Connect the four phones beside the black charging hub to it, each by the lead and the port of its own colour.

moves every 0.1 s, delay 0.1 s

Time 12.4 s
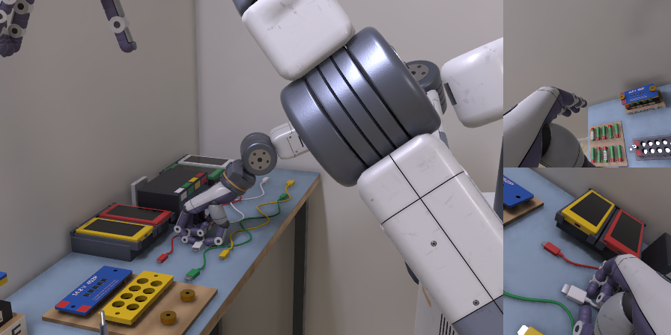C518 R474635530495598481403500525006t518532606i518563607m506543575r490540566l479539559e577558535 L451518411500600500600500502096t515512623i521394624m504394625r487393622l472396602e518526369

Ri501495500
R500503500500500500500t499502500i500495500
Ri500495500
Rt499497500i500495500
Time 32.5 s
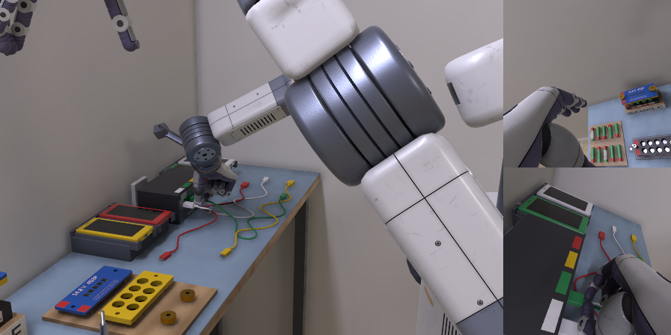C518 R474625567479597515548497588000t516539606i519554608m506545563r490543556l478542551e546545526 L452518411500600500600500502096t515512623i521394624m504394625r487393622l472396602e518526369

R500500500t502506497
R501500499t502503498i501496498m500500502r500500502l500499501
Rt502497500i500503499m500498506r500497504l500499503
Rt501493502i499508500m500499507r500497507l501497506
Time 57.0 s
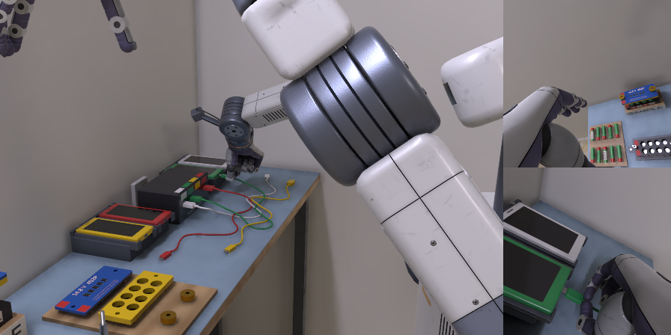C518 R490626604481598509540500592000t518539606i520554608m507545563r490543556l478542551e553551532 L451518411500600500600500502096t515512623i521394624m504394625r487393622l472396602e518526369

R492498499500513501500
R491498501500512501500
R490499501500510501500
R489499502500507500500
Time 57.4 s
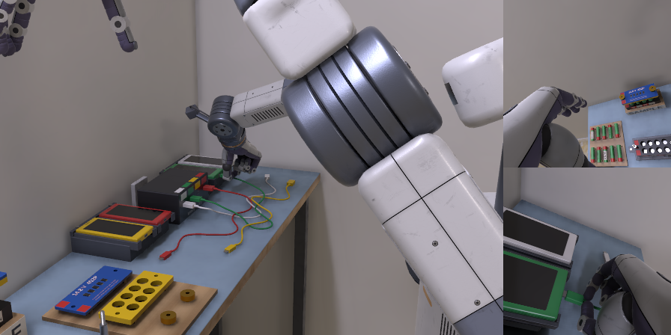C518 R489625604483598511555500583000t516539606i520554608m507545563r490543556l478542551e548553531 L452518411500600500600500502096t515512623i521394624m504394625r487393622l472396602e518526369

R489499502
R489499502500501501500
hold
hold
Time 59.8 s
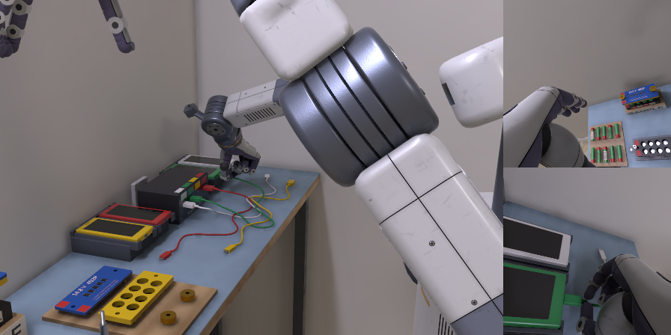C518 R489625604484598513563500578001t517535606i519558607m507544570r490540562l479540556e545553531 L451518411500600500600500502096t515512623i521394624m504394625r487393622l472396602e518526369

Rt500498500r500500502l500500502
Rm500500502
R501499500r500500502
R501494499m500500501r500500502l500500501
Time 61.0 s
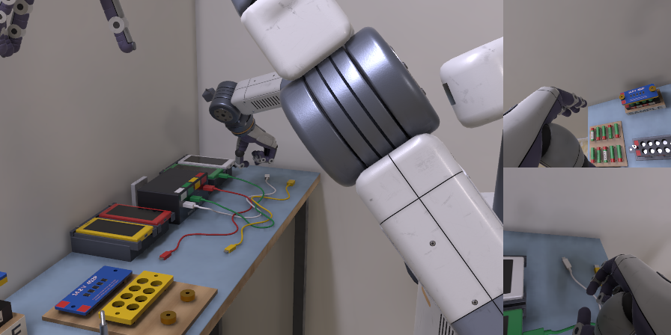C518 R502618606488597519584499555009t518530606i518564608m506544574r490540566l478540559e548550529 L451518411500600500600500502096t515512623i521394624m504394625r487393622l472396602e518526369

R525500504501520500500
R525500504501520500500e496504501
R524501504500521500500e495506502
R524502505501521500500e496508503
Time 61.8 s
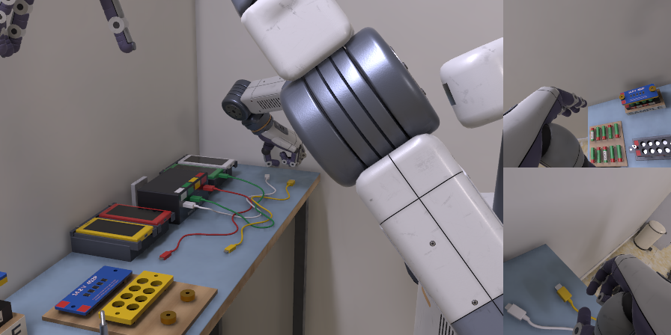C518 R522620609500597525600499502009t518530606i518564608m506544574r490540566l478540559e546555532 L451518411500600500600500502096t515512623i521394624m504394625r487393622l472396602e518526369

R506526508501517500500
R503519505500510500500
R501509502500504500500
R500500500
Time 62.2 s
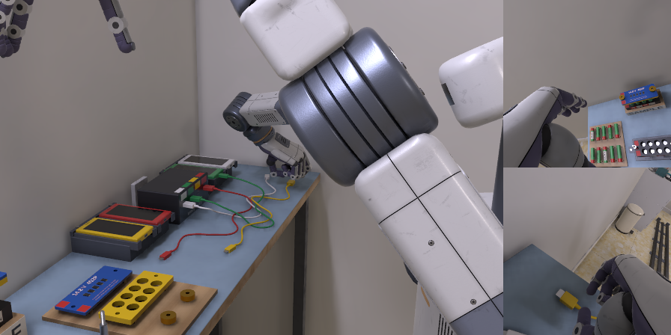C518 R525628611505597525598499482009t518530606i518564608m506544574r490540566l478540559e540566535 L451518412500600500600500502096t515512623i521394624m504394625r487393622l472396602e518526369

hold
hold
hold
R499508501500501500500
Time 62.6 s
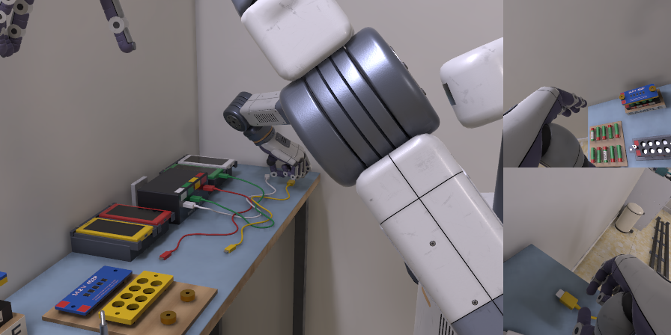C518 R525628611505597525598500482009t518530606i518564608m506544574r490540566l478540559e540567535 L451518411500600500600500502096t515512623i521394624m504394625r487393622l472396602e518526369

R499514502500502500500
R499517503
R500514503
R500512502
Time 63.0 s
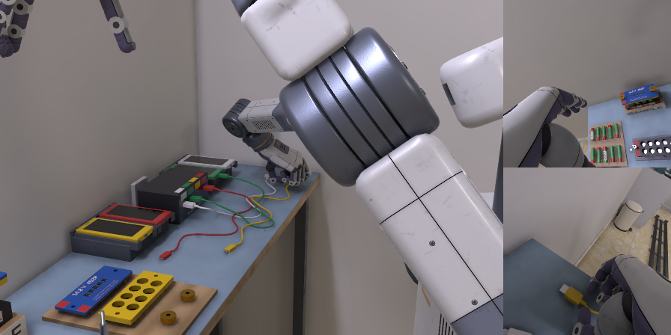C518 R524632612506597525598499481009t518530606i518564608m506544574r490540566l478540559e538570535 L451518411500600500600500502096t515512623i521394624m504394625r487393622l472396602e518526369

R500510500
R500506500
R500506500
Rt499505500i500495500
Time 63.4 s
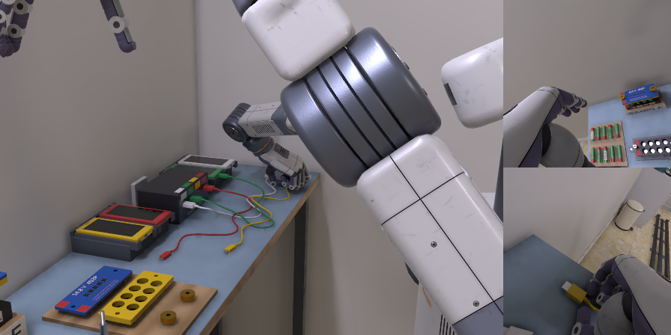C518 R524634612505596526598500481009t518530606i518564608m506544574r490540566l478540559e538572536 L451518411500600500600500502096t515512623i521394624m504394625r487393622l472396602e518526369

hold
hold
Ri500496501
Ri500496501
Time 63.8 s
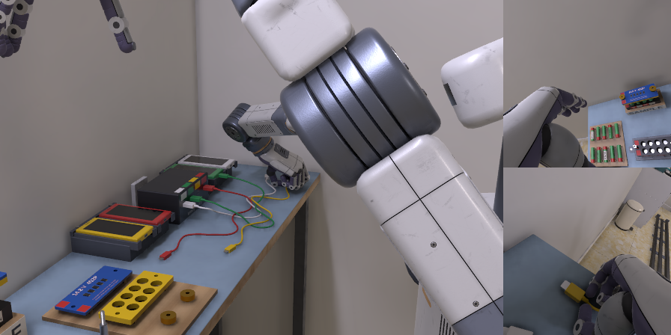C518 R524635612505596526598500481003t518534605i518560607m506544574r490540566l478540559e538572536 L451518411500600500600500502096t515512623i521394624m504394625r487393622l472396602e518526369

Rt499502501i500496501
Rt500502501i501496501
Rt500503501i501496501
Ri501495500
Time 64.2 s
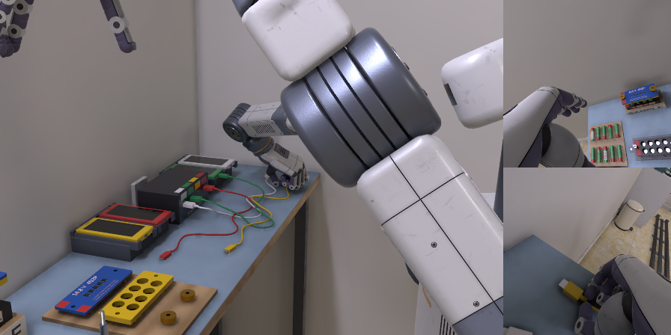C518 R524634612506596526598499481000t518536606i519556608m506544574r490540566l478540559e538572536 L451518411500600500600500502096t515512623i521394624m504394625r487393622l472396602e518526369

Rt499503500i499500500
hold
hold
Rt500503501
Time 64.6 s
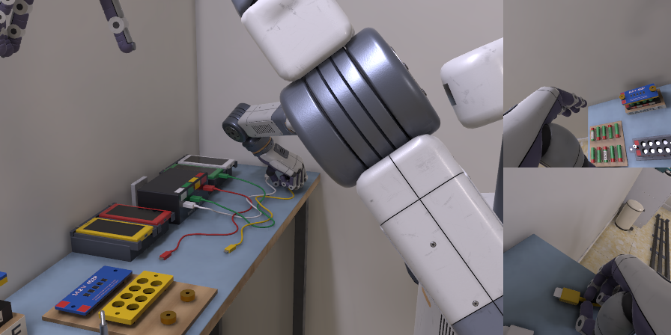C518 R524635612505596526598500481000t518538605i519554607m506544574r490540566l478540559e538572536 L451518411500600500600500502096t515512623i521394624m504394625r487393622l472396602e518526369

hold
Rt500503501
Rt500503501
hold
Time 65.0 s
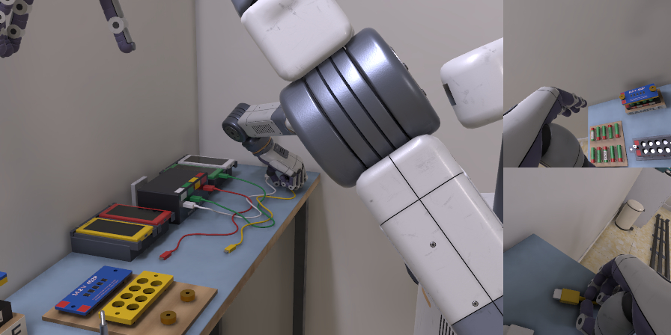C518 R524634612505596526598500481000t518540606i519555607m506544575r490540566l478540559e538572536 L451518411500600500600500502096t515512623i521394624m504394625r487393622l472396602e518526369

Rt499503501
hold
Rt499500500i500499500
Rt500502498i501496498m500500498r500500499l501500499
Rm500500497r500500497l501500498
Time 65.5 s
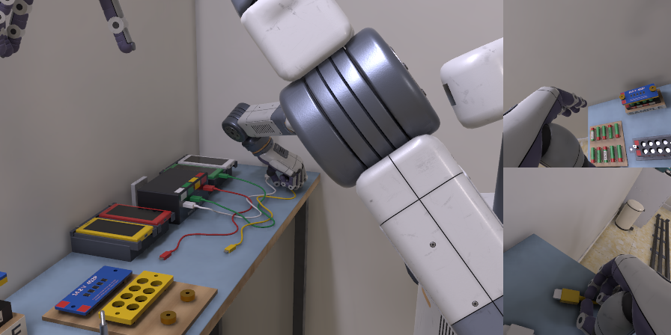C518 R524634612505596526598500481000t518541606i519555608m506544575r490540566l478540559e538572536 L451518411500600500600500502096t515512623i521394624m504394625r487393622l472396602e518526369

Rt500503499m500500497l501500497
Rt500504499i501496499m500500497r500500497
Rt500505498m500500497r500500497l500500498
Rt500506498i501495498m500500497l500500498
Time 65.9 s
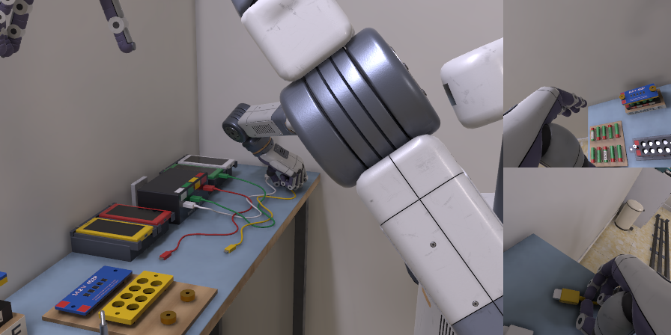C518 R524635612505596526598500481000t518540605i519554607m506544571r491540563l479540556e538572536 L451518411500600500600500502096t515512623i521394624m504394625r487393622l472396602e518526369

Rt500506497m500500497r500500497l500500498
hold
Ri500494497m500500497r499501497l500501498
R501503501t500505498i500496498m500500499r499500499l500500499
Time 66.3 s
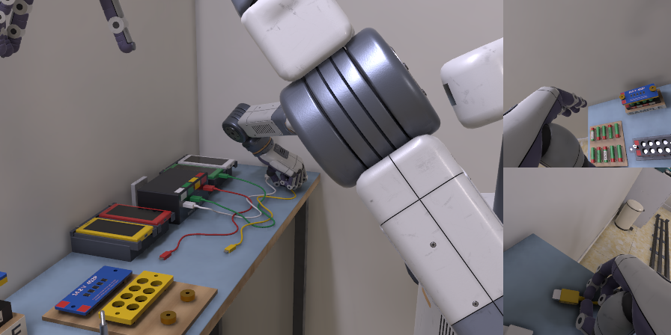C518 R524635612505596526598500481000t519540605i520554607m506544567r491540559l479540554e538572536 L451518411500600500600500502096t515512623i521394624m504394625r487393622l472396602e518526369

R500500500t499499499i499501499m500500502r500500502l500500502
R499498500500500500500t499493503i499507501m500500502r500499504l500500504
Rt499491502i498509501m500500507l500499503
Rt500492501i499508501r500500502l500500502
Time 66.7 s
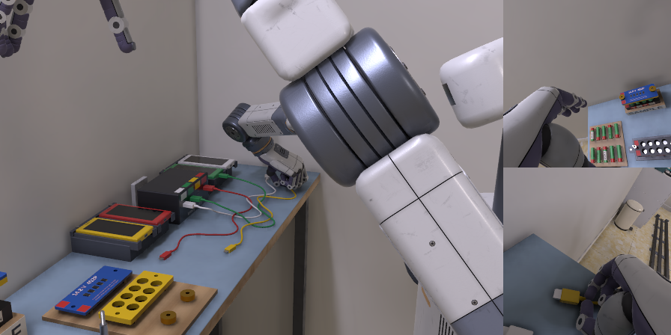C518 R524634612505597526598500481000t518538605i519556607m506544568r490540560l478540555e538572536 L451518411500600500600500502096t515512623i521394624m504394625r487393622l472396602e518526369

Rt500494500i500503500m500500505r500500502l500500502
Rt500498500r500500502
Rr500500502
Rr500500502l501500501
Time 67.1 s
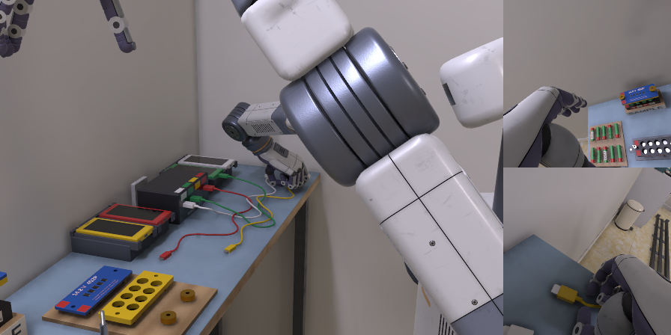C518 R524634612505596526598500481009t518530607i518563608m506544574r490540563l478540558e538572536 L451518411500600500600500502096t515512623i521394624m504394625r487393622l472396602e518526369

hold
Rr500500502
Rl500499501
R500500500500499500500
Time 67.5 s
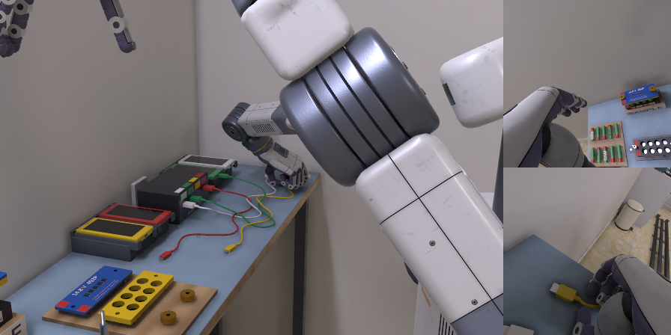C518 R524634612505596526598500481008t517530607i518563608m506544574r490540566l479540559e538572536 L451518411500600500600500502096t515512623i521394624m504394625r487393622l472396602e518526369

R500500502500495500500
R501500504500489500500
R501500506500486500500
R501501506499486500500e511488499
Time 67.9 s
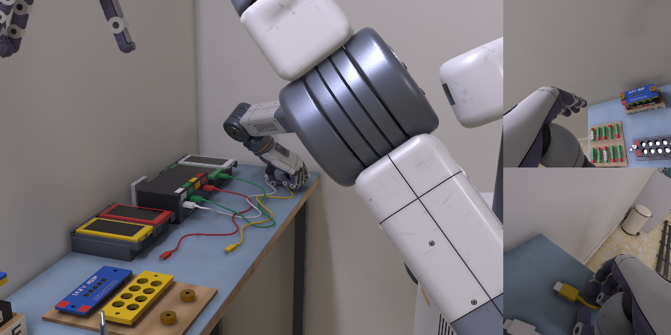C518 R524634613503596526600500490008t517530607i518563608m506544574r490540566l479539560e540570536 L451518411500600500600500502096t515512623i521394624m504394625r487393622l472396602e518526369

R500503504499490500500
R500505502
R500506501
R500505501500500500500
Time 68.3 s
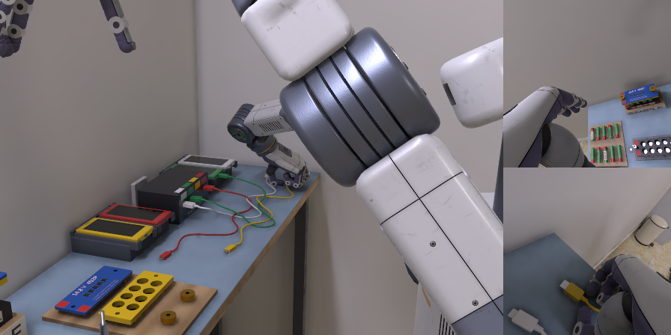C518 R524634615500597526600500502008t517531606i518563608m506544574r490540566l479539560e543567536 L451518411500600500600500502096t515512623i521394624m504394625r487393622l472396602e518526369

hold
Rt500504501i500496501
hold
Ri500495500
Rt500503500i500495500
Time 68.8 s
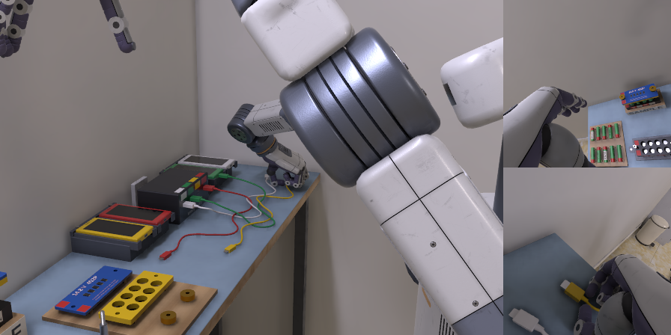C518 R524634615500597526600500502003t518534606i518560608m506544574r490540566l479539560e543567536 L451518411500600500600500502096t515512623i521394624m504394625r487393622l472396602e518526369

Ri501495500
R501505500i501495500
Rt500497500i501495500
Rt500498500i499500500
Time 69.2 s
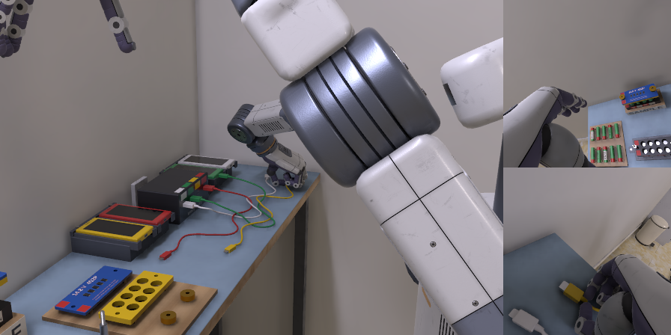C518 R524634615500597526600500502000t518536606i519554608m506544574r490540566l479539560e543567536 L451518411500600500600500502096t515512623i521394624m504394625r487393622l472396602e518526369

Rt500502499i500498499m500500499r500501499l500500499
Rt500505499i500497498m500500497r500500497l501500498
Rt500507498i501495498l501500497
Ri501495498m500500497r500500497
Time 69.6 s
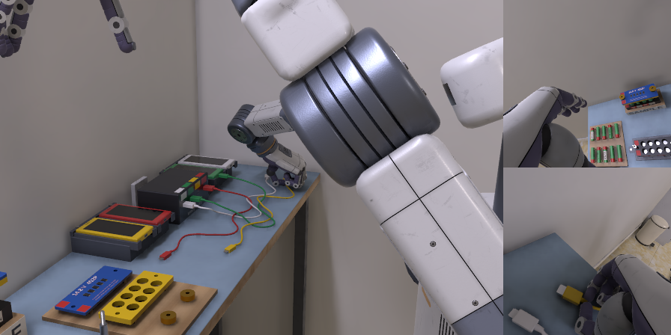C518 R524635615500597526600500502000t518537605i519553606m506544572r490540565l479539558e543567536 L451518411500600500600500502096t515512623i521394624m504394625r487393622l472396602e518526369

Ri501495498m500500497r500500497l501501497
Rt500506498m500500497r500500497
Rm500500497r500500497l500500498
Rm500500497r500500497l500500498
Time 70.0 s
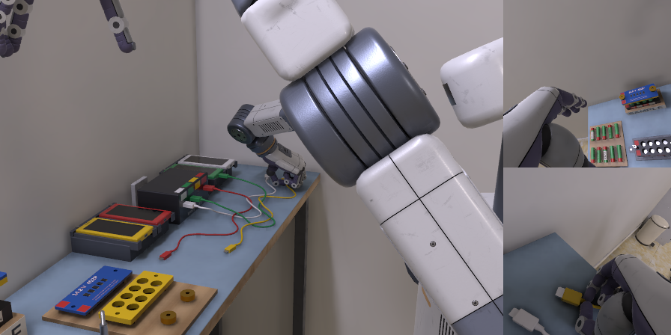C518 R524635615500597526600500502000t518537605i519552607m506544569r490540561l479540555e543567536 L451518411500600500600500502096t515512623i521394624m504394625r487393622l472396602e518526369

R501502500
R500497500i501495498m500500497r500501497l500501498
R500493499
R500488499m500500497l500501498
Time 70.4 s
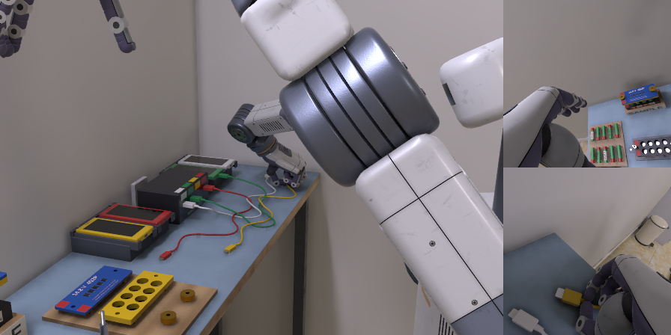C518 R524634615500597525600500502000t518537606i520552607m506544565r491540558l479540553e543566536 L451518411500600500600500502096t515512623i521394624m504394625r487393622l472396602e518526369

R499481496500498500500t500504499i500497499m500501498r499501499l500501499
R499470492500494500500t500503499m500501500r499502500
R496465486500489500500m500500502l500500501
R492468479500484500500r500501501e520459485
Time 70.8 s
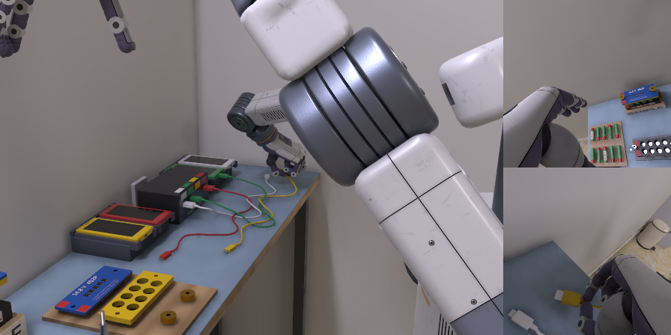C518 R523625613498597525600500507000t517537606i520552608m506545563r490542557l478541551e545561534 L451518411500600500600500502096t515512623i521394624m504394625r487393622l472396602e518526369

R486477474500482500500t501505498i501496498e517462484
R481487472500482500500e514469485
R477495471500482500500i500496498e511476487
R476499470500481501500i500495497e508480488
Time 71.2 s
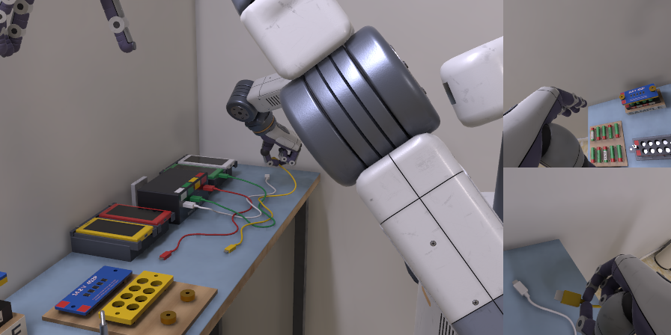C518 R517617603492597525595500530000t518537607i520552608m506544565r490542558l478541552e552546529 L451518411500600500600500502096t515512623i521394624m504394625r487393622l472396602e518526368

R475500470500481501500t500504498i500497498
R475499470500481501500
R475499470500481500500
R475500470500481500500m500500501r500500501l501500501
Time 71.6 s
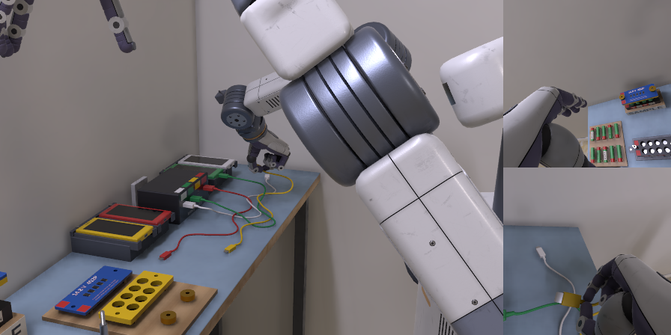C518 R506617591485596522584500554000t517537607i519552608m506544565r490542558l478541552e555539524 L451518411500600500600500502096t515512623i521394624m504394625r487393622l472396602e518526369

R474501470499481500500
R474501470499481501500
R475502472500482501500
R473506474500482501500
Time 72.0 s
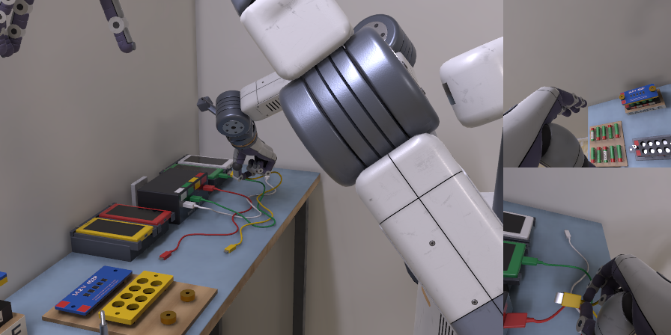C518 R496617579480596517567501574000t517537607i519552608m507544566r490542559l479541553e557536521 L451518411500600500600500502096t515512623i521394624m504394625r487393622l472396602e518526369

R473513480500482500500e493502500
R472523490500483500500e488509505
R478525498500487500500e488512508
R488515501
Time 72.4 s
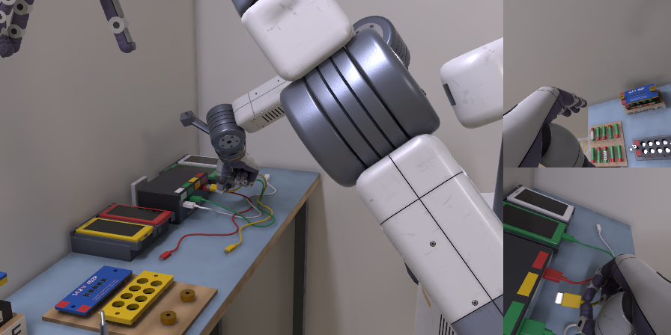C518 R485623573476596513548500588000t517537607i519552608m507544566r490542559l479541553e554537521 L451518411500600500600500502096t515512623i521394624m504394625r487393622l472396602e518526369

R497504501
hold
hold
hold
